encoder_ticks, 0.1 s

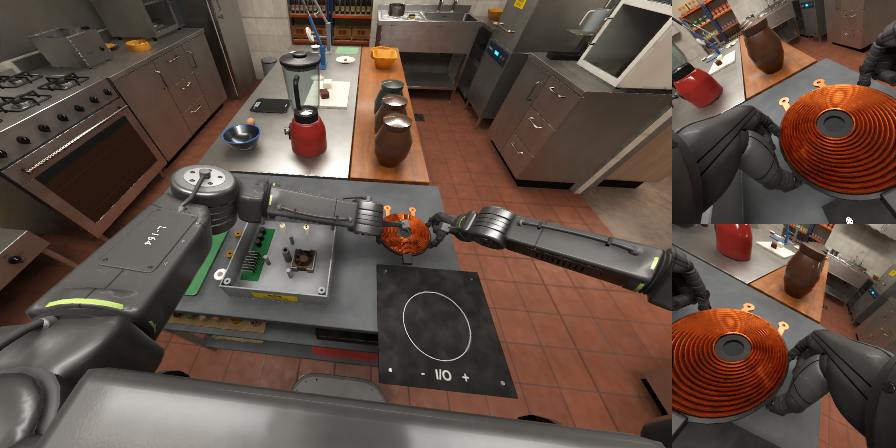R joints 78 62 -103 108 46 -38 76, 527 -220 98, -2 30 -95, 100 -3 -3, 33, tips 8 8 104, 11 70 105, 6 36 61, -9 34 54, -18 33 49. L joints 79 13 -105 93 39 -61 107, 527 -83 98, -2 -28 -96, -100 -4 4, 33, tips 8 -7 104, 11 -70 105, 5 -37 61, -9 -34 54, -18 -33 49. Torso joints 821. Base. Head 6 51. Camera 130 5 625, 62 6 -78, 10 -99 0
2932,2750,872,3279,2577,1615,2911,33,8,8,104,11,70,105,6,36,61,-9,34,54,-18,33,49,2948,2191,857,3102,2489,1351,3264,33,8,-7,104,11,-70,105,5,-37,61,-9,-34,54,-18,-33,49,821,0,0,2048,2113,2634

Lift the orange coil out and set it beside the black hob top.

2896,2749,859,3223,2565,1686,2890,32,13,8,104,13,68,105,6,36,61,-9,34,55,-17,33,49,2910,2133,841,3019,2462,1384,3274,32,13,-8,104,13,-68,105,5,-37,62,-9,-34,54,-18,-33,49,821,0,0,2048,2113,2634
